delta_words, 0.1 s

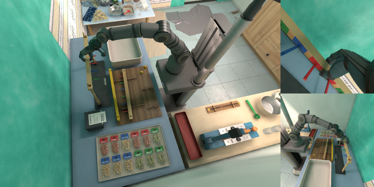R -315 707 581, -18 98 4, -96 -16 -24, 21, tips 13 23 105, 17 57 105, 4 57 105. Base. Camera 1001, 3 90 44, 100 -3 0

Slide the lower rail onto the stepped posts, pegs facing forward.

R right 3 down 18 tipleft 2 close 15t501513496i500492498m499495498 B500500500
